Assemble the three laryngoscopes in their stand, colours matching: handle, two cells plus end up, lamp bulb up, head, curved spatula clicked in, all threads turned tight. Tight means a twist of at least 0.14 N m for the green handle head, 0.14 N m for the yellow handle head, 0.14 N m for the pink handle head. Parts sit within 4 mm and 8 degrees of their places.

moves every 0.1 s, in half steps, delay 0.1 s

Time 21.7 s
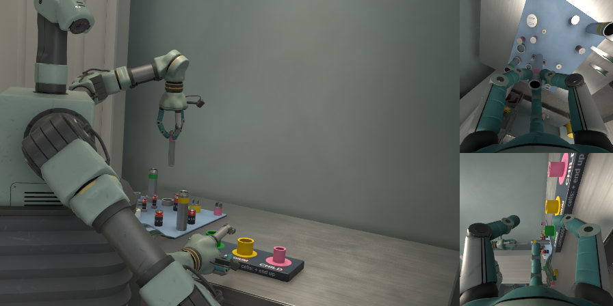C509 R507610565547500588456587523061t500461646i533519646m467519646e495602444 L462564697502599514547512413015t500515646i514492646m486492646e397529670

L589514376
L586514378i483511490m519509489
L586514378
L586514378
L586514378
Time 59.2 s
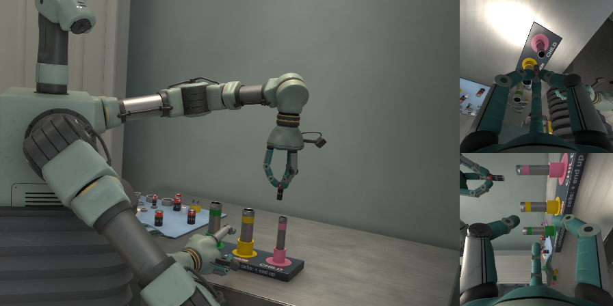C509 R507610564547500588456587523061t500461646i533519646m467519646e495602444 L544576590499600500547501412009t500513646i511494646m489494646e480527621

L509536489
hold
L496506502
Le506514494
hold
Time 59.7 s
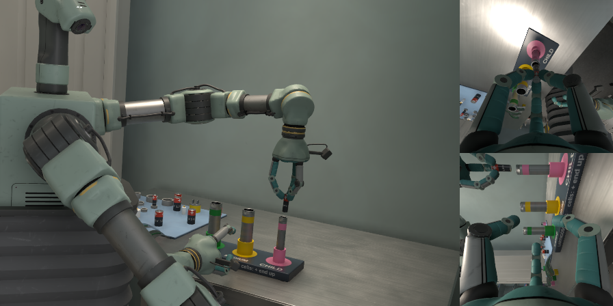C509 R507610564547500589456587523061t500461646i533519646m467519646e495602444 L546582588500600500547500412009t500513646i511494646m489494646e482531616

hold
hold
L496498500
hold
L494502502498500498500
L492508503
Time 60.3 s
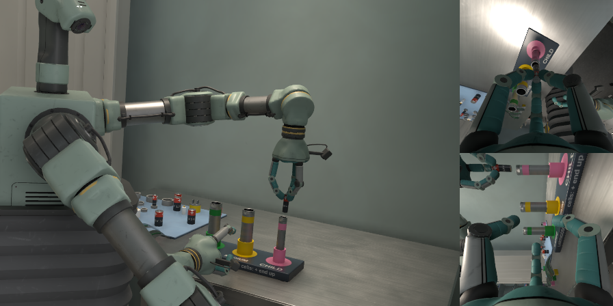C509 R507610564547500588456587523061t500461646i533519646m467519646e495602444 L546582588500600500547500412009t500513646i511494646m489494646e483533617

L490512505496500496500
L492514505
L492516505
L494520502
L496526502
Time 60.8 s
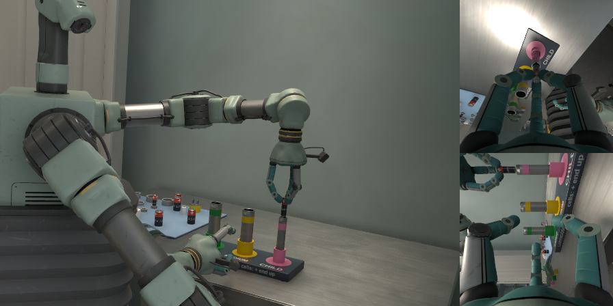C509 R507610564547500589456587523061t500461646i533519646m467519646e495602444 L545585588502600499547498412009t500513646i511494646m489494646e481536620

L496532500
L496538500
L496538500
L498526502500500498500
hold
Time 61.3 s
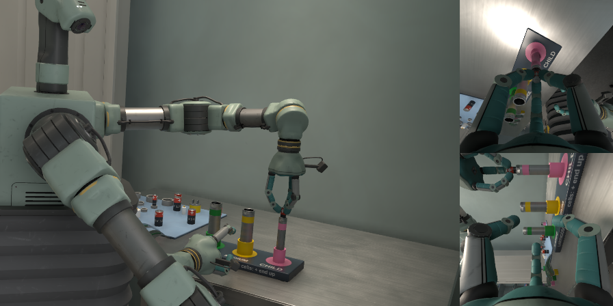C509 R507610564547500589456587523061t500461646i533519646m467519646e495602444 L545592588502600499547498412009t500513646i511494646m489494646e481540621

hold
L496498500
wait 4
L496498502
L494498502
hold
L496498502
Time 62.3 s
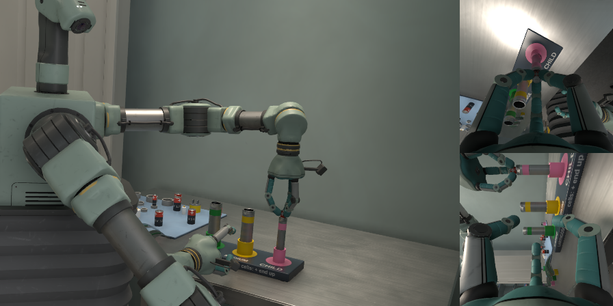C509 R507610564547500588456587523061t500461646i533519646m467519646e495602444 L545593588502600499547498412009t500513646i511494646m489494646e481541621

hold
hold
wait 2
L496496500t500495498i494503497m506503497
L496494500t500499500i499500500m501500500
Lt500502500i501499500m499499500
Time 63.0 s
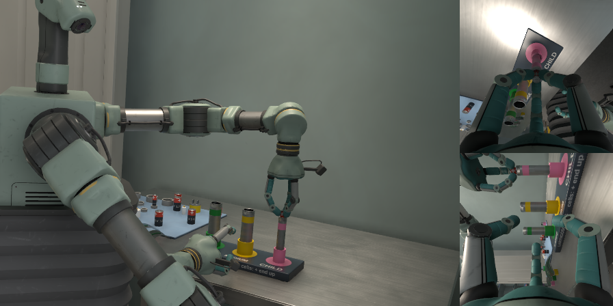C509 R507610564547500588456587523061t500461646i533519646m467519646e495602444 L545593589502600499547498412010t500513646i511493647m489494647e481541622

Lt500503500i502499500m498499500
Lt500504499i503499499m497498499
Lt500505500i505498500m495497500
Lt500503500i504498500
hold
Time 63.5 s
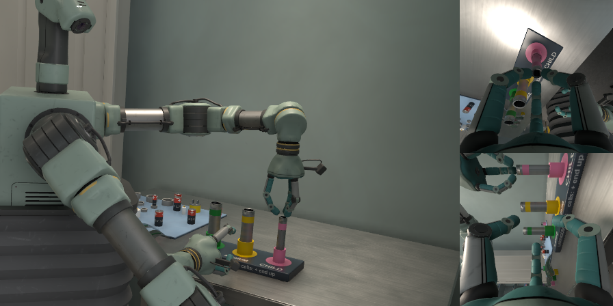C509 R507610564547500588456587523061t500461646i533519646m467519646e495602444 L545593589502600499547498412020t500519646i515492646m485491646e481541622

L496492502t500501500i501499500
L491468507
L483444519
L459438547
L434450580
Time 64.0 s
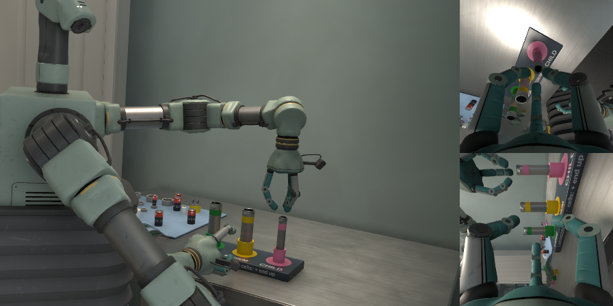C509 R507610564547500589456587523061t500461646i533519646m467519646e495602444 L544588590502600499547498412024t500520646i517490647m483490647e480539623

L415478604500500502500
L406500618
L402516622
L402522622e403524604
L402524620e399526595
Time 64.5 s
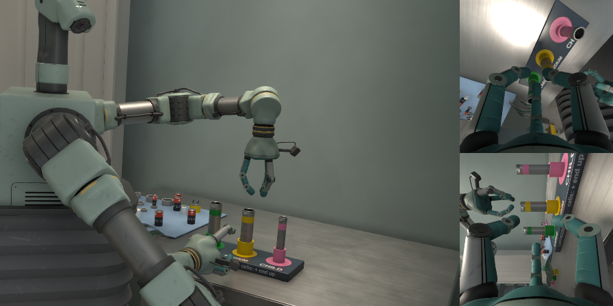C509 R507610564547500589456587523061t500461646i533519646m467519646e495602444 L528586610502600499547498412024t500520646i517490647m483490647e467536641

L402524620e398522585
L402524618e395518577
L402524620e393516569
L404524620502500502500e392516561
L404522620
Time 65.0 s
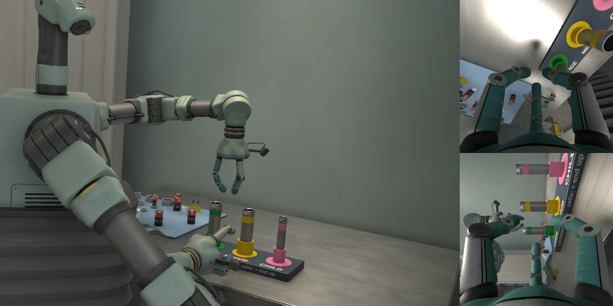C509 R507610564546500589456587523061t500461646i533519646m467519646e495602444 L509591634502600499547498412024t500520646i517490647m483490647e445540659

L404522618
L404522618
L404524618
L404524618
L404524618
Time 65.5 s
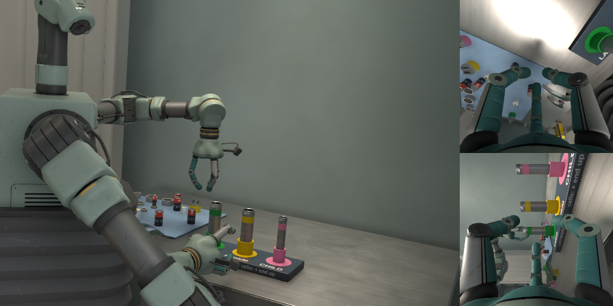C509 R507610565547500589456587523061t500461646i533519646m467519646e495602444 L491596658501600499547499412024t500520646i517490647m483490647e423542669

L402524618
L404524618
L402524618502500502500
L404522618
L404522618
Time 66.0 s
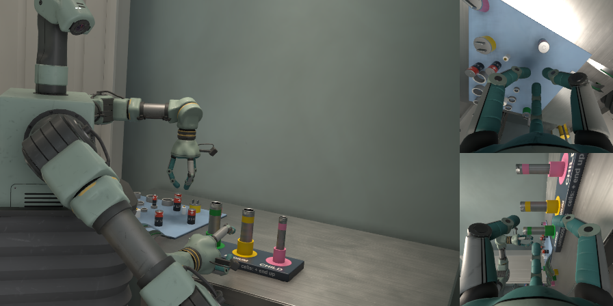C509 R507610565547500589456587523061t500461646i533519646m467519646e495602444 L470602683501600499547499412024t500520646i517490647m483490647e400544672

L404522618
L404524618
L406526616
L412532608
L432540580
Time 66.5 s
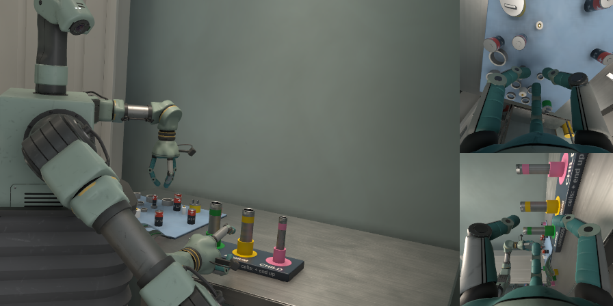C509 R507610565547500588456587523061t500461646i533519646m467519646e495602444 L454607704501600499547499412024t500520646i517490647m483490647e392545671

L457548549
L478536523
L489520507
hold
hold
